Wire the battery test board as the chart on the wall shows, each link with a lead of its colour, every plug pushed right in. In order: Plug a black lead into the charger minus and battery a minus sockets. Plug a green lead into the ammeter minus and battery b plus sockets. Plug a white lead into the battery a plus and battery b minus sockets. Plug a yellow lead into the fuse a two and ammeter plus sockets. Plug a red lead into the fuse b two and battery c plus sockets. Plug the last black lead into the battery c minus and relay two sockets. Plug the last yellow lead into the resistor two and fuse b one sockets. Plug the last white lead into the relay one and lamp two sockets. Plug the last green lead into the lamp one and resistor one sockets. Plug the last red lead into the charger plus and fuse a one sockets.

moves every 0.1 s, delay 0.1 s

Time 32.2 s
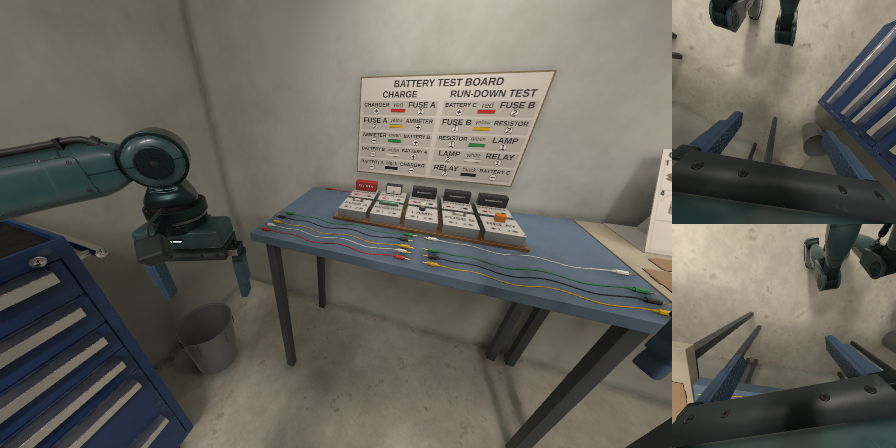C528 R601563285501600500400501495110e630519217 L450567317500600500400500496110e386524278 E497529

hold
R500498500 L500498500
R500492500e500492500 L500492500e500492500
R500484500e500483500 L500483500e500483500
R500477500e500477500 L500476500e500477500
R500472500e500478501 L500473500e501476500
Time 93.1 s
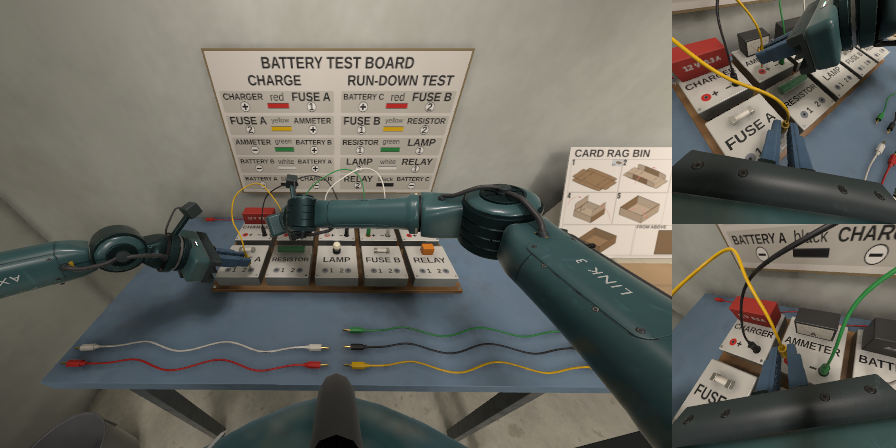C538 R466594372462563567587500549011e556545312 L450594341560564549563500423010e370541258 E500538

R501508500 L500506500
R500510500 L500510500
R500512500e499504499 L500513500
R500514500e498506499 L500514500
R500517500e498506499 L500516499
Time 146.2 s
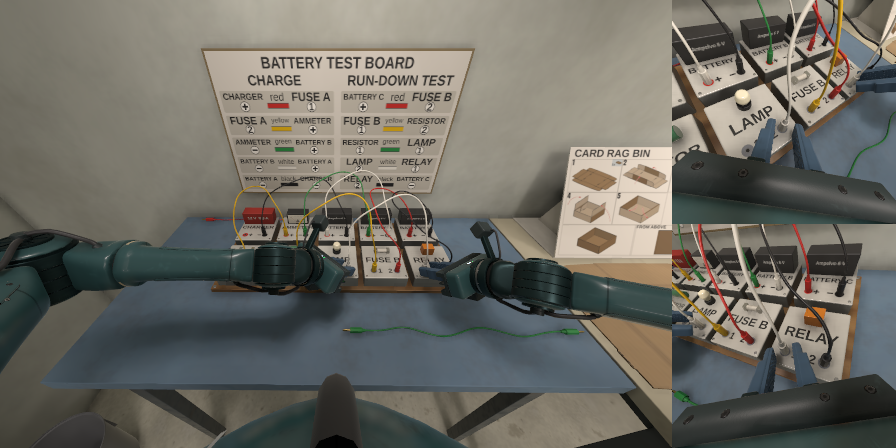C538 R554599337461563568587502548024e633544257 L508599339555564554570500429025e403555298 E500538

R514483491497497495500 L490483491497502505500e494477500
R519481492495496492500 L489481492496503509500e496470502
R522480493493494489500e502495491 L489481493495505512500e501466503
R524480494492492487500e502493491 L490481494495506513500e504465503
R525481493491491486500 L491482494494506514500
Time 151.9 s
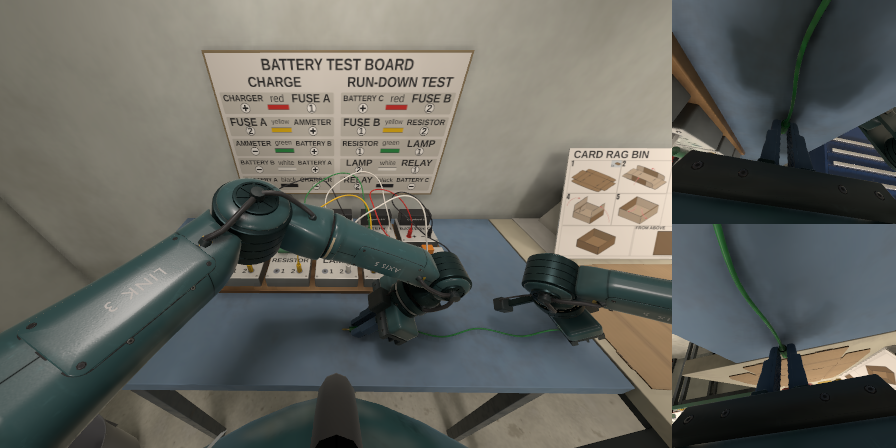C538 R621612308563578500501499600011e633542256 L511612308440580501500501400011e474540306 E500538

R474474506507507511500 L480474506506494488500
R469473507508508513500 L476473507506493487500
R467474506508508514500 L476473506507492486500
R465473507508509515500 L477473506507492485500
R463474507508509515500e497489505 L478474507507492485500
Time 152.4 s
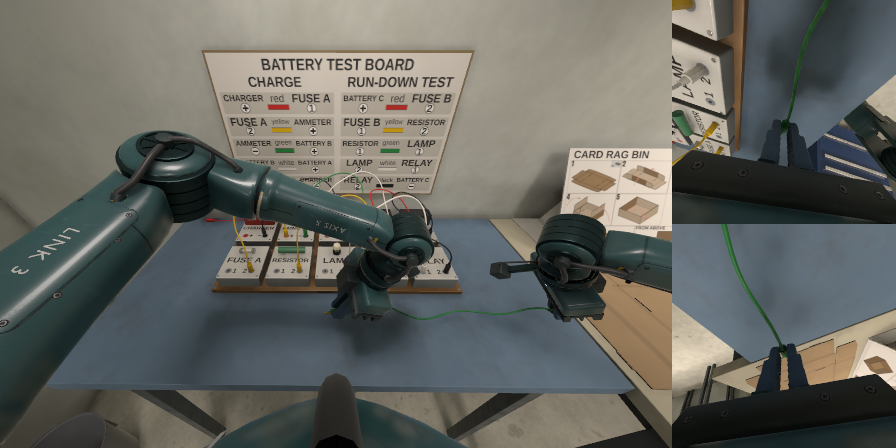C538 R608598310546589504515488598011e634539255 L501599311458590504512511401011e452527310 E500538

R460476508509509515500 L478476508507492486500e450482492
R458478508509508515500 L477479508508492486500e450484489
R455483508508508515500 L477483508508492485500e449491487
R451489509508508515500 L476489508507492485500e448498484
R448492510509509515500 L475492509507492485500
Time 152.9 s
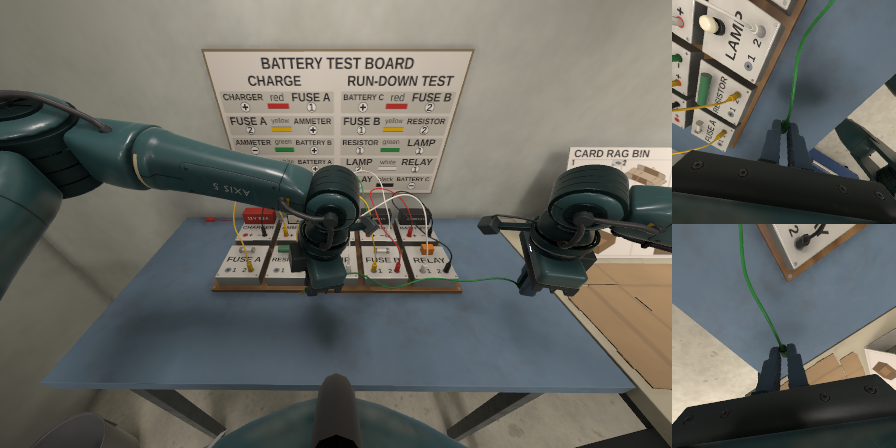C538 R587586314522597513534480592011e632533259 L489586315482598513530518406011e424518306 E500538

R447493510509509515500 L475494509507493486500
R446494509509508515500 L476495509508493486500
R445496509509508515500 L476496510508492486500
R445497510509508515500 L477497509507492485500
R444499510508508515500 L478499509507492485500
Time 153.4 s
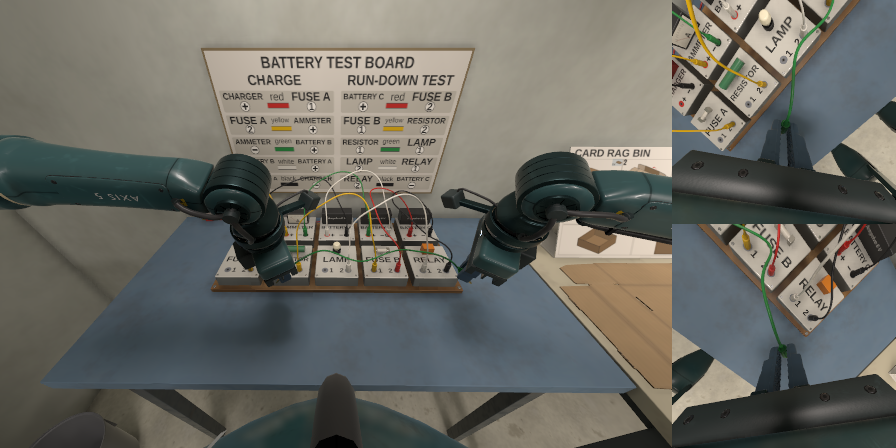C538 R559582319499596527553478582011e626530271 L476582320506596526548520415011e398521294 E500538

R444502509508508514500 L480503509507493486500
R444504509508508514500e473499533 L481505509507493486500
R445506509508508514500 L482506509507493487500
R444506509508508514500 L483506508508493487500
R446506509508508513500 L485507508507493487500
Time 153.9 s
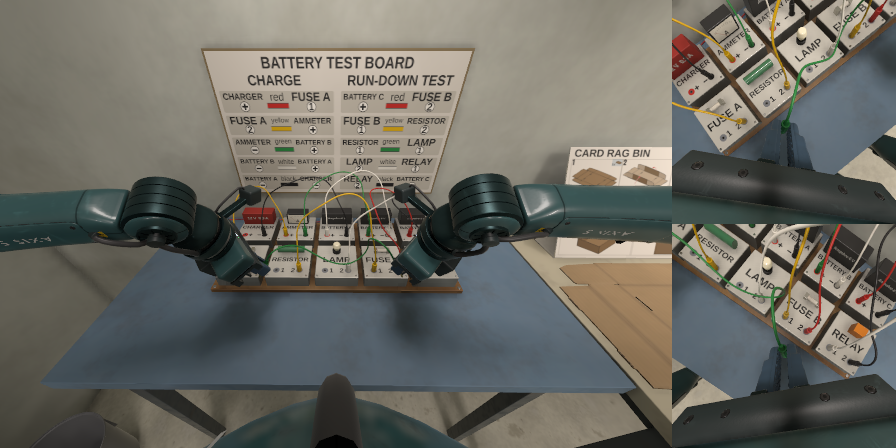C538 R529583324480589542570483570011e614531288 L465584325526588540564516425011e380531277 E500538

R448506509508508513500 L487507509507493487500
R453508511508508513500 L491508512507493487500
R460510514507507512500e471517519 L497509514506494488500
R470512518507506511500 L504511517506494489500
R478513520506506510500 L509512519505495490500
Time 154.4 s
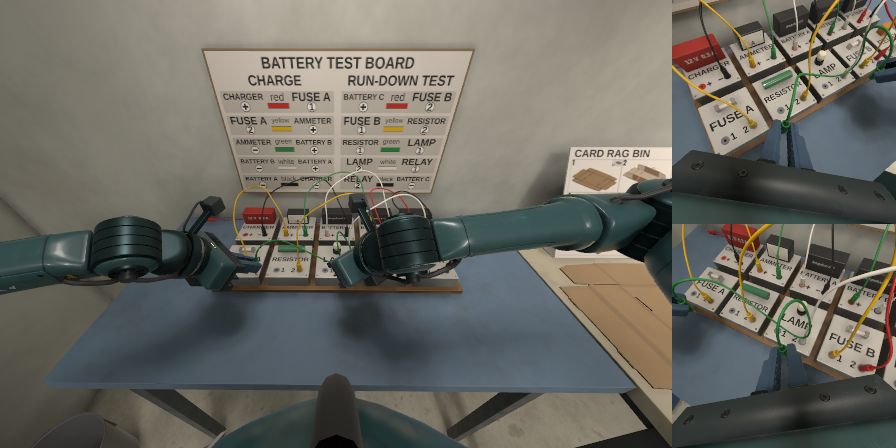C538 R504587329468576557581492557011e595539303 L460588331539574555575508435011e373539264 E500538

R484512519505505509500 L512512519505496491500
R488511517505504507500 L512510517504496492500e508509514
R492508513504503505500 L509507512503497494500e507507511
R495505508502502503500 L506505507e504505507
R498502504 L503502504501499499500e502502504
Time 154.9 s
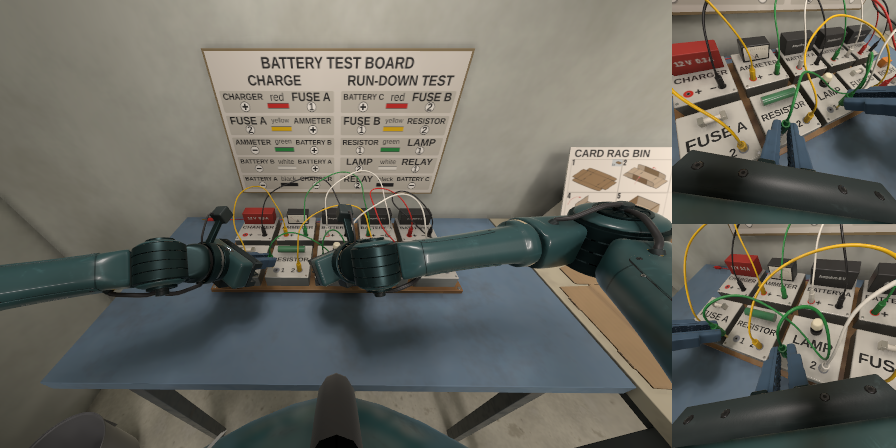C538 R495593338462565566587499550011e589549305 L465593340545563563581501441011e375544269 E500538

hold
hold
hold
hold
hold
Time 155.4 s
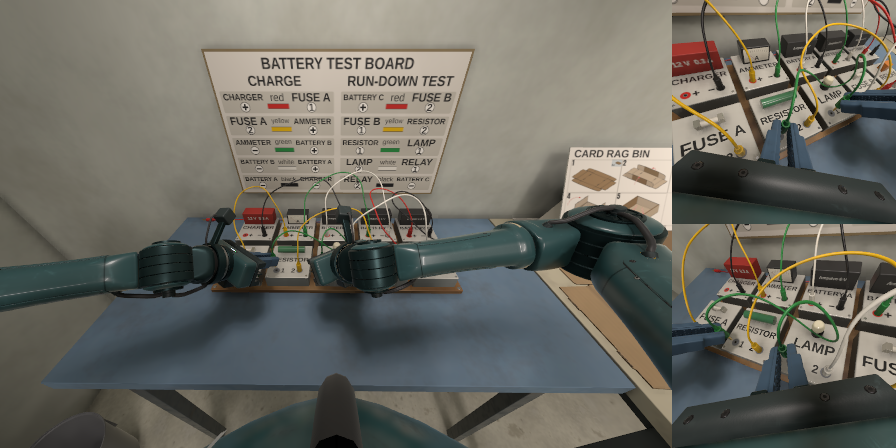C538 R494593339462564567587500550011e589549305 L466594341545562564581500442011e376545270 E500538

hold
hold
hold
hold
hold
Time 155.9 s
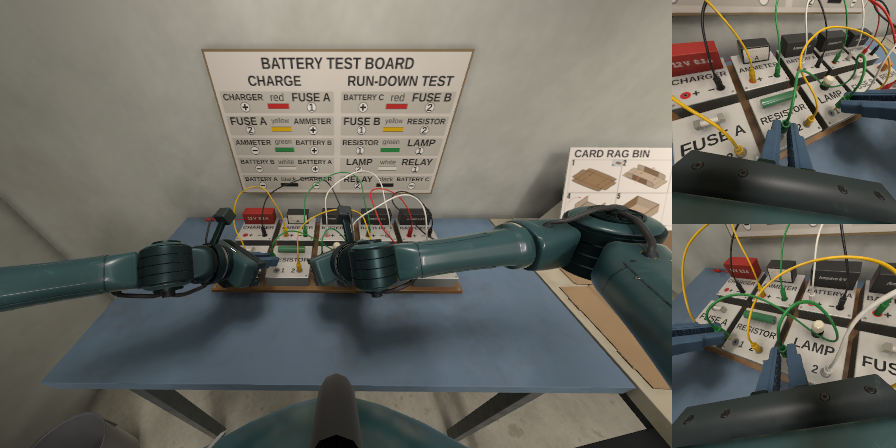C538 R494593339462564567587500550011e589549305 L466594341545562564581500442011e376545270 E500538

R501502500500501501500 L500502500500500499500
R502503500 L500503500
R503504500501500501500 L499504500500500499500
R502504500 L499504501
R501506499 L500506500
R501507500 L500507500
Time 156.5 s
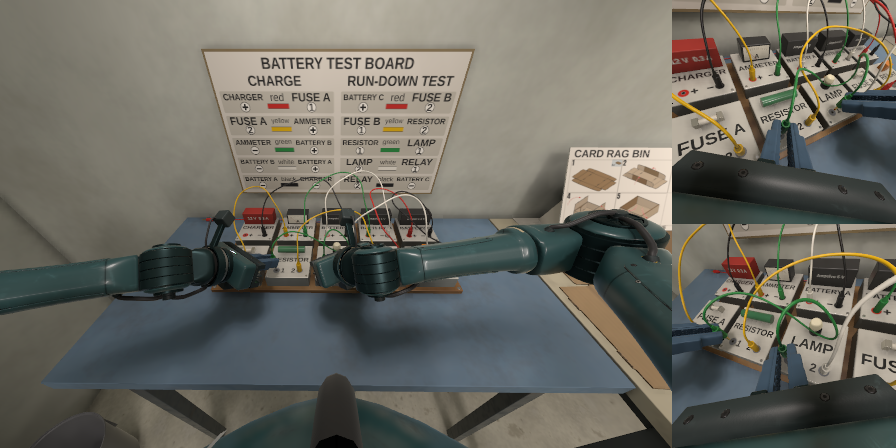C538 R495595339462563567587501549011e590551304 L466596341546561564581499442011e376546270 E500538

R501510500 L500510500
R500513500 L500512500
R500514500 L500513500
R500516500499500500500 L500516500
R500516500 L500516500
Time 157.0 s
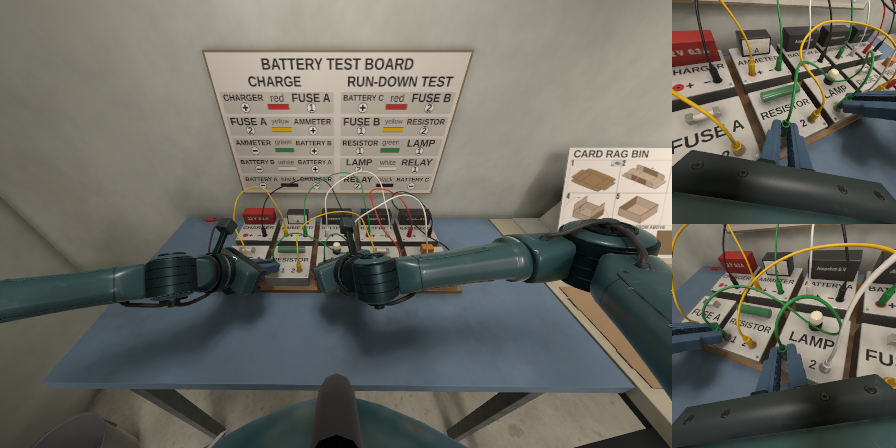C538 R495599340462563568587500549011e590555304 L466600341546561565581500442011e376548270 E500538

R500519500 L500518499
L500518499
L500513499
R500508500e498497502 L500508499
R500503500e498492503 L500502499
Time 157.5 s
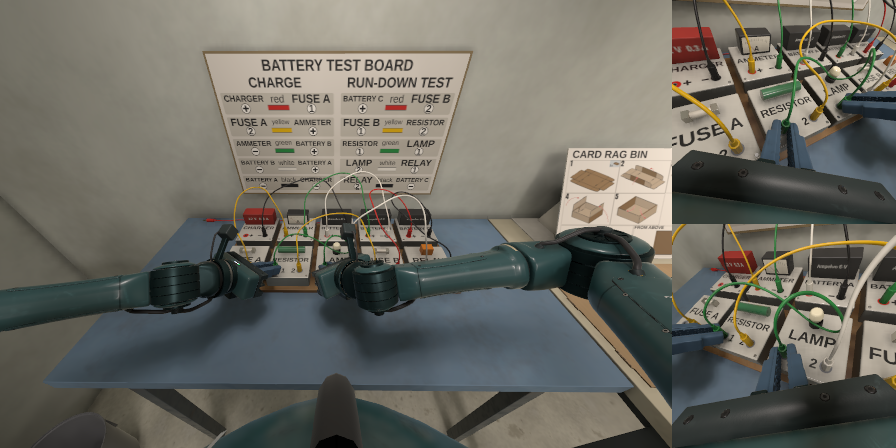C538 R495601340461560569587500549011e590557304 L466602342547558566581501442011e376550271 E500538

R500501500 L500501499
hold
hold
R500501500499500500514 L500501499499500500514
hold
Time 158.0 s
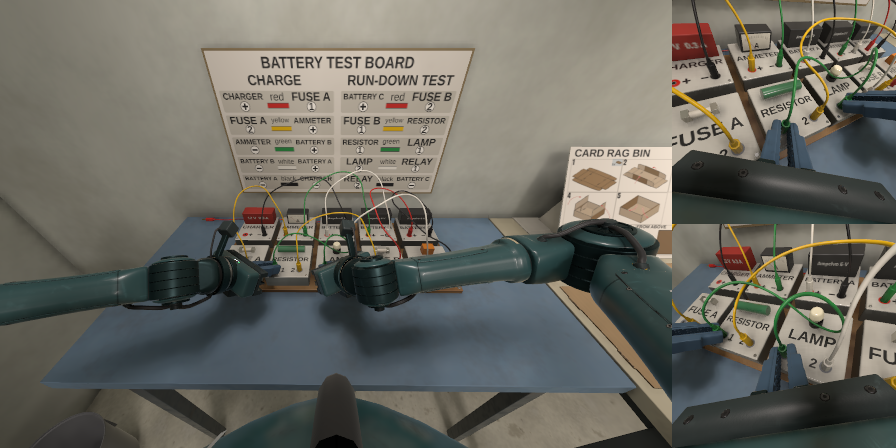C538 R495600339461563567587501549011e590554304 L466601341546561564581500442011e376549270 E500538

hold
hold
hold
L500499501
R500499500
R501498498 L499498499
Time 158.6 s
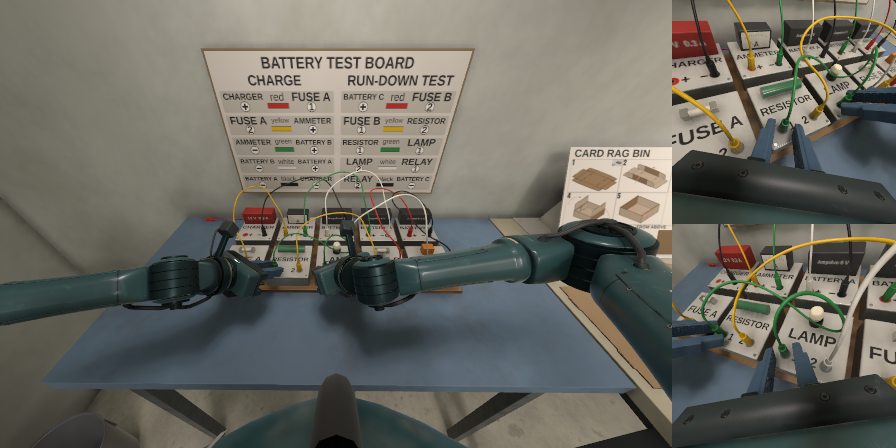C538 R495601339461564567587501549025e590554304 L466602341546561564581499442025e376549270 E500538

R502496496 L497497497
R503492494 L495493494
R505488491 L494488491
R508481487499499499500 L491480488500501500500
R510475484499499497500 L489474484
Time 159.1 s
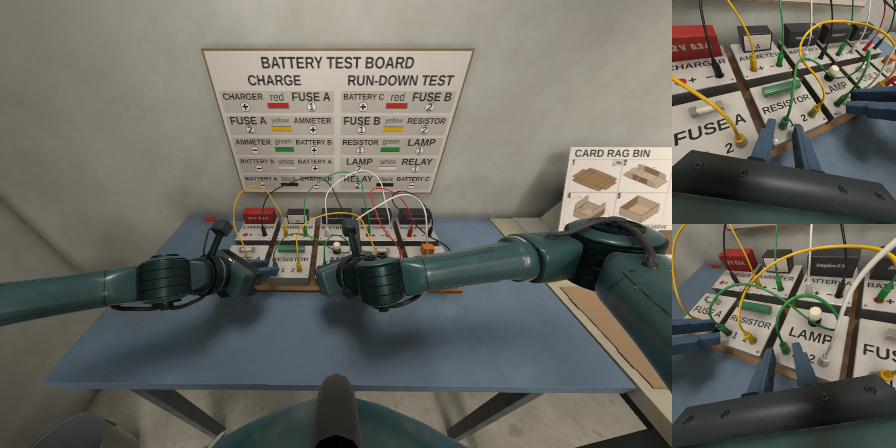C538 R497597337461563567587501549025e592553303 L464598338546561564581499442025e374547267 E500538

R514470482498498495500e511472498 L486468483500501500500
R517469482496496494500 L484468484500502500500
R524473483494495492500 L481473486501503500500e489489465
R529481485493494490500 L478480490501504499500
R535491488493493487500 L474490494500504499500
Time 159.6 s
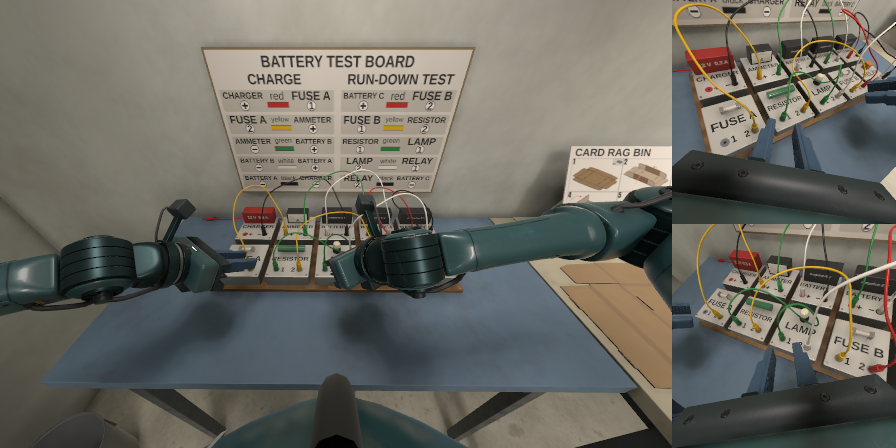C538 R505583328464570561584496554025e599539301 L456583330548561563580499439025e369541251 E500538

R539497490492492486500 L472497498500504500500
R542499491491491485500 L471500499500505500500
R542500491491491486500 L471500499500505500500
R543500491491491485500 L470501499500505500500e501504477
R542500491491492485500e518493479 L471501499500505500500e501505481
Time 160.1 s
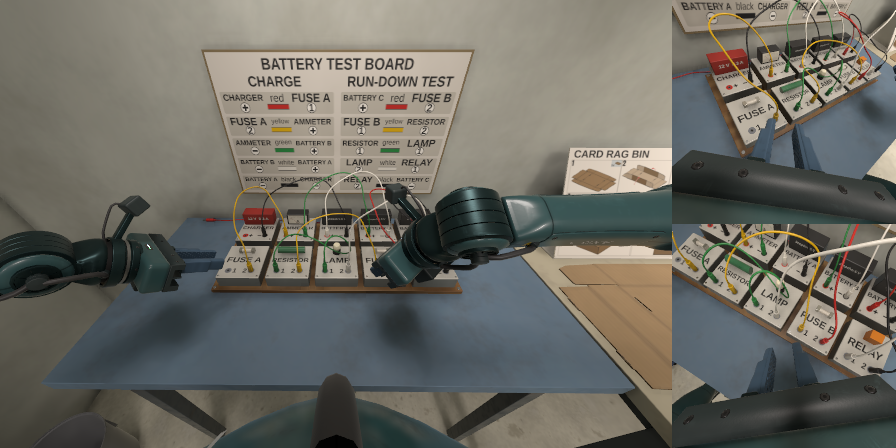C538 R526581322476586545573485567025e613531289 L441581328554560559575499434025e367541235 E500538

R543500491491492485500e516492479 L471501499500505500500e501505483
R544499491492491485500 L471500499500505500500
R544500490492491485500 L472502500500505500500
R544501489491492485500 L474502504500505500500
R544504487491492485500 L478504509501505500500
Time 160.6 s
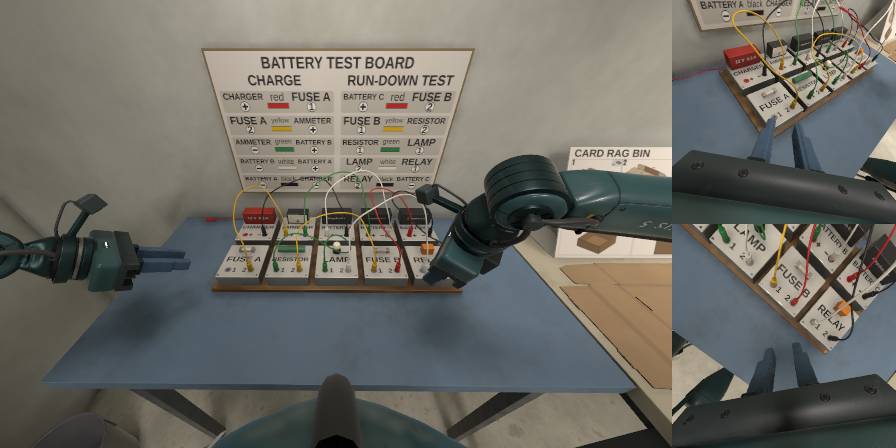C538 R548580317494595529556479580025e622528278 L426580328559560555569499427025e367542227 E500538

R544507484491491485500 L483505515501505500500
R545509482491491485500 L487507520500504500500
R546510482491492485500 L490508524500504500500
R546511481492492485500 L491509525500504500500
R546511481492492484500e511507477 L490509526500504500500
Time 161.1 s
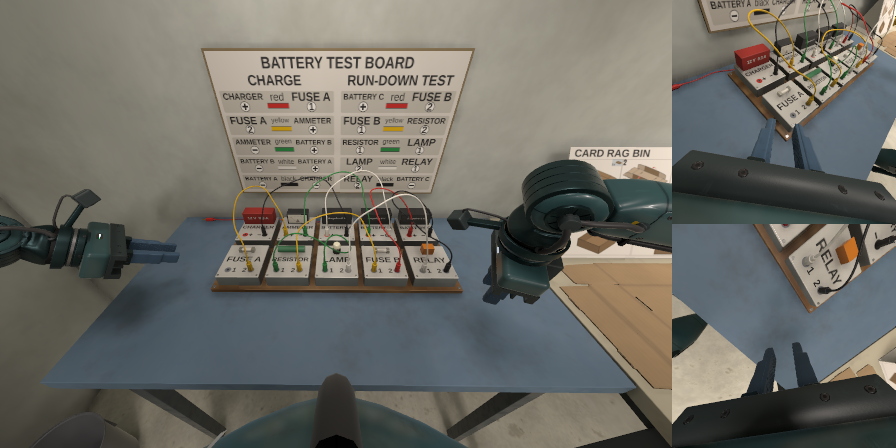C538 R572584308517597515537480591025e629531267 L417583337564559550562499422025e367541236 E500538

R546510480491492485500e509506476 L490508526500504500500
R547509481491491485500e509509474 L490508526501504500500
R546509481492491485500e507511474 L491509525501504500500
R545510481492492485500 L491509526500503500504
R542509483492492486500 L494510527500503500500
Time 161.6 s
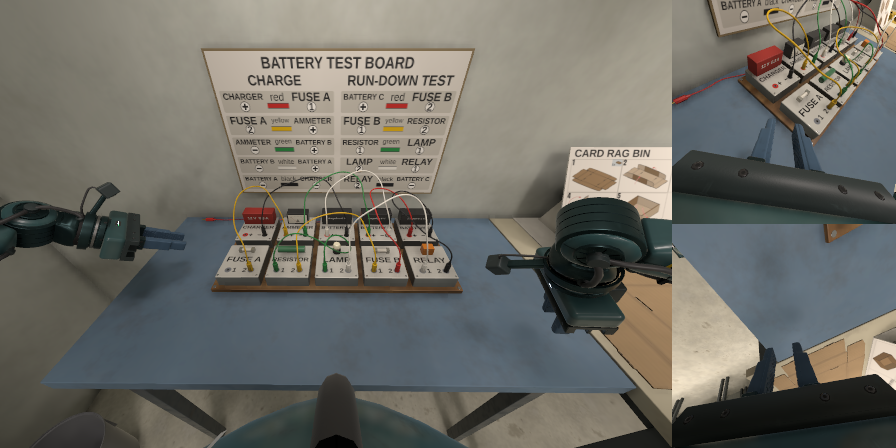C538 R596589298541591505518487598025e634536253 L412588351568558545556500417025e369540252 E500538

R537508485492493487500 L499511527500504500508
R528508489493494488500 L509515528500504500500
R517507493495495490500 L518518528501503500500
R508505497496496493500 L523520526501502500500
R503505499497497496500 L524518523500502500500
